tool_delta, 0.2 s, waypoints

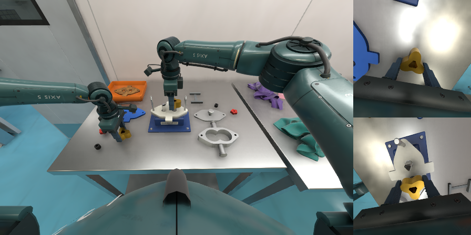R -21 316 409, 0 100 0, -1 0 100, 52. L -246 419 320, 0 100 0, 1 0 -100, 52. Base. Head 0 45. Camera 436, 0 70 71, 100 0 0

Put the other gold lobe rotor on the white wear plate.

R501499498500500500490 L500500498500500500460
